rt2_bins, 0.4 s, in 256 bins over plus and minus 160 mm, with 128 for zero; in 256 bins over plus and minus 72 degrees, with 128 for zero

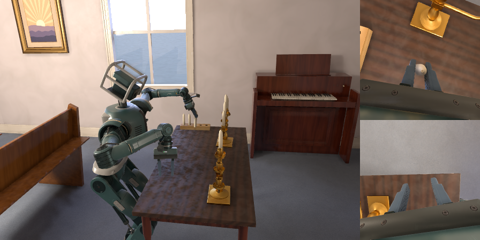R 367 -390 232, 5 -30 -95, -98 -19 1, 47. L 401 504 214, 44 3 -90, 8 -100 0, 19. Base. Camera 661 -1538 930, -18 92 -34, 98 18 -3

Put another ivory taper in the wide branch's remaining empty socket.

0 128 128 128 128 128 128 146 113 61 142 128 130 122 254 128 128 128
